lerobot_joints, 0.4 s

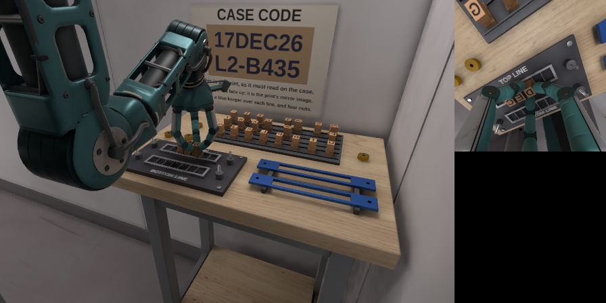R joints -24 -7 120 17 -77 153, 353 150 50, 1 -2 -100, -62 -79 1, 18, tips 0 -19 153, 12 7 152, -17 10 153. Torso joints 770. Base. Camera 0 -308 354, 61 62 -50, 70 -71 -1
{"j1.pos": -23.6, "j2.pos": -7.0, "j3.pos": 120.0, "j4.pos": 17.0, "j5.pos": -77.3, "j6.pos": 152.9, "grip.pos": 12, "thumb_x.pos": 0.0, "thumb_y.pos": -18.8, "thumb_z.pos": 153.0, "index_x.pos": 12.5, "index_y.pos": 7.2, "index_z.pos": 151.8, "middle_x.pos": -16.5, "middle_y.pos": 9.5, "middle_z.pos": 152.9, "t1.pos": 770.2, "forward.pos": 0.0, "left.pos": 0.0, "turn_left.pos": 0.0}

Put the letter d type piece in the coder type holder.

{"j1.pos": -23.6, "j2.pos": -6.9, "j3.pos": 120.7, "j4.pos": 16.9, "j5.pos": -78.2, "j6.pos": 153.1, "grip.pos": 21, "thumb_x.pos": 0.0, "thumb_y.pos": -24.7, "thumb_z.pos": 153.0, "index_x.pos": 19.0, "index_y.pos": 11.5, "index_z.pos": 152.7, "middle_x.pos": -21.4, "middle_y.pos": 12.6, "middle_z.pos": 152.9, "t1.pos": 770.2, "forward.pos": 0.0, "left.pos": 0.0, "turn_left.pos": 0.0}
